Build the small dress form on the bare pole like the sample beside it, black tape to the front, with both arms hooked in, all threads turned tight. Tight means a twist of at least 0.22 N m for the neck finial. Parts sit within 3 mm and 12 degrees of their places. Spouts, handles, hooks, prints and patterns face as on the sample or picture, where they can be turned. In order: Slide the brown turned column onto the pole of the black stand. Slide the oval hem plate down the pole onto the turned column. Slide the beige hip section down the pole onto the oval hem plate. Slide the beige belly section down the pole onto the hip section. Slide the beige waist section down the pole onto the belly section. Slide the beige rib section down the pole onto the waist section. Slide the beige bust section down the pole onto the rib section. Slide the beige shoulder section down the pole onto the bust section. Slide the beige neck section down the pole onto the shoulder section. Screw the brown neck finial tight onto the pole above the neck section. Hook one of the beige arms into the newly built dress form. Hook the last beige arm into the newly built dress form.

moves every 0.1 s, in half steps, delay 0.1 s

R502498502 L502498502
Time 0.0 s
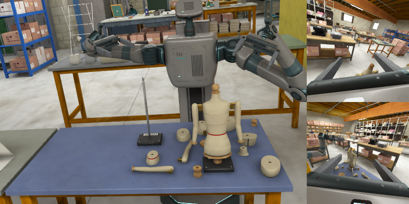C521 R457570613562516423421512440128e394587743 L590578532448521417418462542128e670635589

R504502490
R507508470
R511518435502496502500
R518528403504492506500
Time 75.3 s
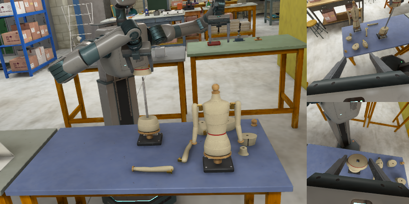C521 R479596602506581558599500489087e397575561 L592588692486574434402500520093e583576810

R497504500
R497508500
R498512501
R497514503e497500500
R497514503
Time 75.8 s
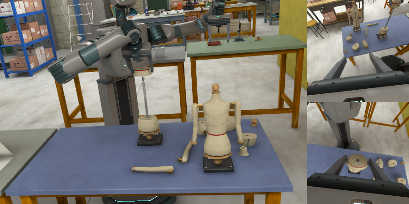C521 R479597602506581558599500489087e397575561 L592588692486574434402500520093e583576810

R496514501
R497514500
R497512500
L497498500
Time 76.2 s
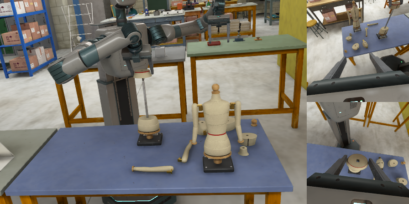C521 R479599602507581558599500489087e396576561 L592587692486574434402500520093e583576810

hold
hold
hold
R497510500
R497522500
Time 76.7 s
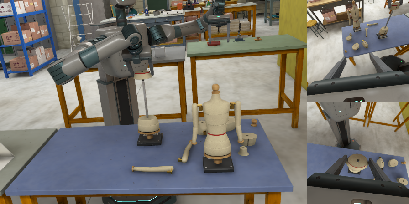C521 R479601602507581558599500489087e395576561 L592588692486574434402500520093e583576810

R497536500
R498544501
R498558501
R497574503
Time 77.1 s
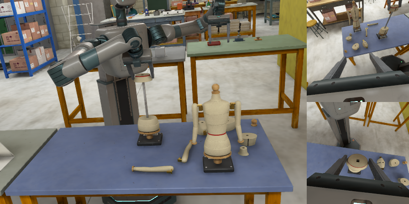C521 R479605602506581558599500489087e395579561 L592588692486574434402500520093e583576810

R497596500
R497616500
R497630500e482562510
R498636501e483562511
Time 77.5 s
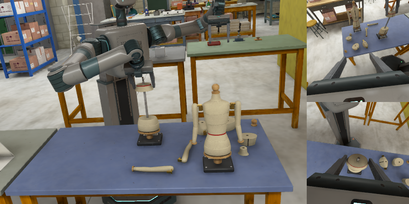C521 R479619602506581558599500489087e393586562 L592588692486574434402500520093e583576810

R498632501e491554511
R498626501
R497608500
R497590500
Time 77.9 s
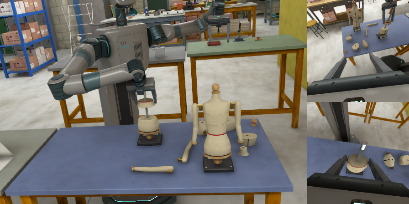C521 R479640602507581559599500489087e390595563 L592588692486574434402500520093e583575810

R497568500
R498548501
R498528501
hold
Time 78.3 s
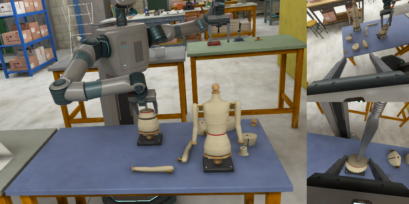C521 R479653602506581558599500489087e390601565 L592588692486574434402500520093e583575810

R498504501
hold
hold
hold
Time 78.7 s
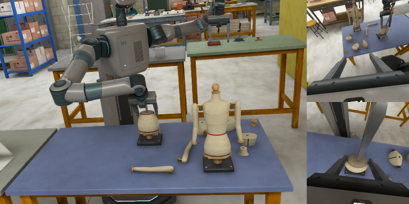C521 R479655602506581558599500489087e390602565 L592588692486574434402500520093e583575810

R497498500500500500521 L497510481502498499500
R497496497 L496524459502496499500
R496482485 L498546423502486499500
R491462468 L501564395502476499500
R482432445500506500500 L503578372502460499500
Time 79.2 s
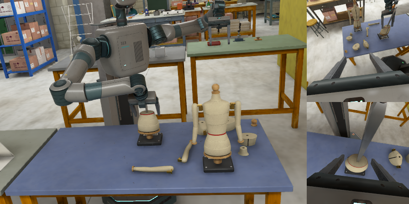C521 R479654602506581558599500489108e390602565 L592591686488575434402500518093e585574807

R471404431502512499500 L502586360502450499494
R458390425502534499500 L503590351502442499500e570448366
R449384430504556499500 L502592350502440499500e572448335
R440388438506574498500 L502592347500438500500
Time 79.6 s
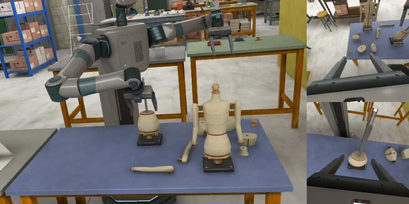C521 R476642592510581558599500483108e385595564 L594604666504576435400500494093e594568793

R434390446506582498500 L502592350500438500500
R428394451505584496500 L502592350500436500500
R426394455505584496500 L503592351501436502500
R421396456506584495500 L503594351501436502500e512516250
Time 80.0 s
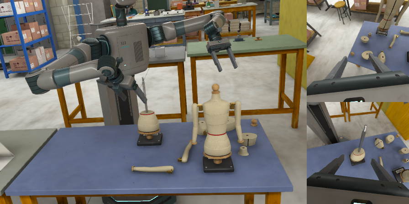C521 R466625583534579550583500444108e362586570 L594619642524578442408500461087e604562762

R420398458506584495500 L503594351501436502500e492528254
R416400459505584493500 L503594354500436500500e469538255
R417400460503584495500 L503594354500436500500
R419406463502578493500 L501594355500436500500
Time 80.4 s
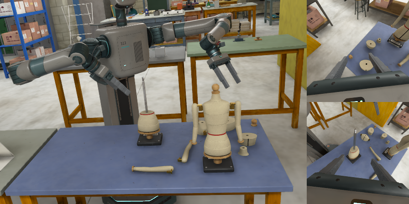C521 R454609575555577531549500413108e339577584 L595634619541579454426500433087e605565724

R426414465502570493500 L501594358501436502500
R436426470500556494500 L500594364501438502500
R444434477502544496500 L500592369501440502500
R455448483500530497500 L502588381501448502500
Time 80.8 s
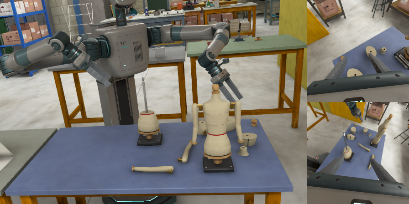C521 R442595569566575507511500401108e324571598 L596649596553580472453500412087e594575691

R464458488 L501584392498454501500
R478472495 L502576409498464501500
R489484499500502500500 L505570428497476500500
L508558451497486500500
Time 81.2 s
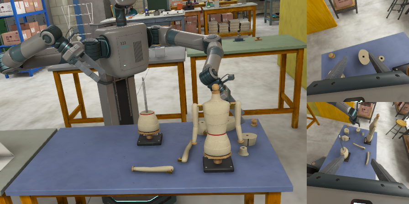C521 R435588566567574499498500400108e320569604 L596663577557581487478501403087e575587667

L509546474
L508530488
L506516498
hold
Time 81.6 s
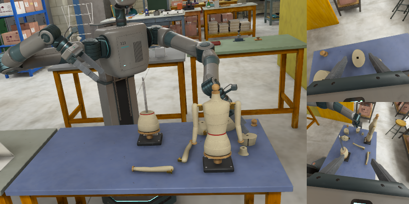C521 R435587566567574499498500400108e320569604 L597672571558581491484500401087e565593659

hold
hold
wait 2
R501496504 L502498506
R502496506
